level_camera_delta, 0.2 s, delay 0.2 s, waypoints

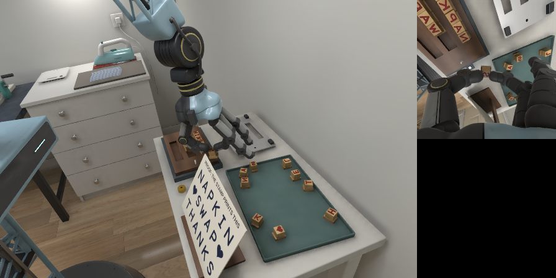R -39 417 554, 15 99 -3, 97 -15 -18, 10, tips 0 -19 158, 30 96 176, 0 15 160, -30 103 174. Base. Camera 502, -7 57 82, 99 12 0

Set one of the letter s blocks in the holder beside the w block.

R456500543500465499490t500507496i500499500m500490495r500505496 B500500500
